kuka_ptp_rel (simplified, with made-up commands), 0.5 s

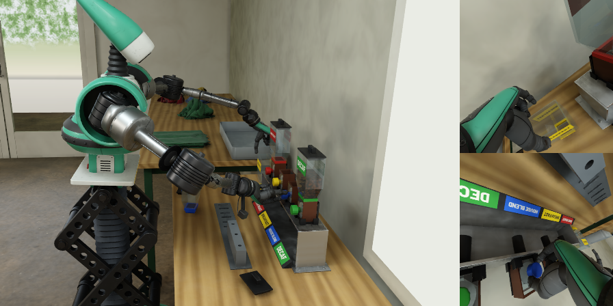R joints 66 42 -101 101 -21 -35 -33, 568 -60 907, 100 4 5, 1 70 -71, 13, tips 15 28 123, 15 68 125, 7 45 63, -10 43 56, -22 42 51. L joints 82 62 -93 77 74 -41 21, 603 390 931, 1 0 -100, -100 3 0, 50, tips 15 -2 125, 15 -91 126, 7 -43 74, -10 -40 66, -22 -39 59. Torso joints 316. Base. Camera 196 -1385 1484, 13 95 -30, 99 -13 2

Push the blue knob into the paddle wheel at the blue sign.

R: PTP_REL {A1 -1.32, A2 1.13, A3 0.30, A4 2.51, A5 -1.86, A6 -1.14, A7 0.63}
R: GRIP(12.6)
R: SET_thumb({thumb_x -4.3, thumb_y -31.6, thumb_z 12.8})
R: SET_index({index_x -6.5, index_y 38.0, index_z 16.0})
R: SET_middle({middle_x 0.0, middle_y -0.2, middle_z 0.3})
L: PTP_REL {A1 -3.01, A2 -1.07, A3 -0.27, A4 -1.57, A5 -1.31, A6 3.30, A7 0.82}
L: GRIP(39.3)
L: SET_thumb({thumb_x 0.5, thumb_y -5.3, thumb_z 0.0})
L: SET_index({index_x 0.0, index_y 7.7, index_z 0.0})
SET_base({forward 0.4, left 0.0, turn_left 0.02})
